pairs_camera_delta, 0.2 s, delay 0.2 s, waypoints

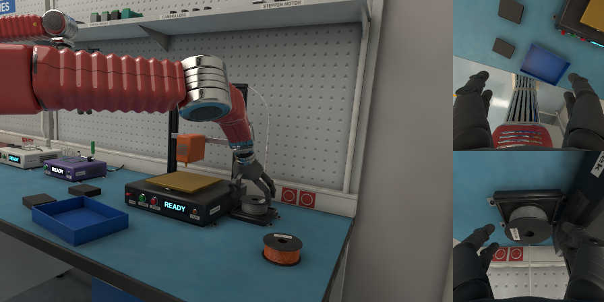R 88 145 994, 19 80 56, -87 -12 48, 110, tips 18 -63 146, 18 63 146, -18 63 146, -18 -63 146. L -489 -127 893, -6 99 15, 98 9 -20, 126, tips 18 74 147, 18 -74 147, -18 -74 147, -18 74 147. Camera 1226, 6 -99 -15

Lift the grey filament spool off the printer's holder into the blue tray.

R: position x=+3 y=+19 z=+17 rotation rx=+0.1 ry=+0.0 rz=-0.1 grip=+1 thumb thumb_x=+0 thumb_y=+0 thumb_z=+0 index index_x=+0 index_y=+1 index_z=+0 middle middle_x=+0 middle_y=+1 middle_z=+0 ring ring_x=+0 ring_y=-1 ring_z=+0 | L: position x=+0 y=+0 z=-1
